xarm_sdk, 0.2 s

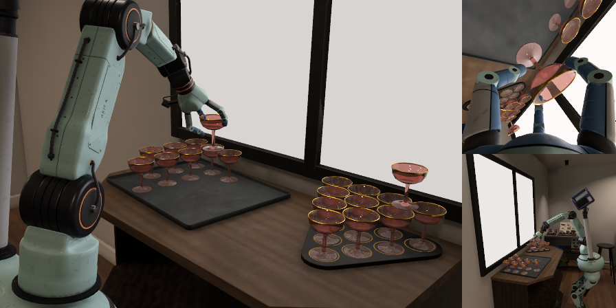R 557 250 262, 57 2 -82, 82 1 57, 79, tips 0 -32 147, 48 27 148, -47 27 148. Base. Camera -383 -818 581, 67 69 -28, 72 -70 2
arm.set_servo_cartesian([557.2, 250.2, 261.5, 145.1, -0.6, 91.0])
arm.set_gripper_position(471)
arm.move_thumb(0.0, -32.5, 146.7)
arm.move_index(48.0, 27.0, 147.8)
arm.move_middle(-47.4, 26.9, 147.7)
base.move(0.0, 0.0, 0.0)

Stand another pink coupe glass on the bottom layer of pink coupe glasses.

arm.set_servo_cartesian([573.6, 200.7, 255.7, 144.9, -0.4, 85.5])
arm.set_gripper_position(384)
arm.move_thumb(0.0, -32.4, 146.7)
arm.move_index(41.9, 25.8, 147.8)
arm.move_middle(-40.8, 26.0, 147.6)
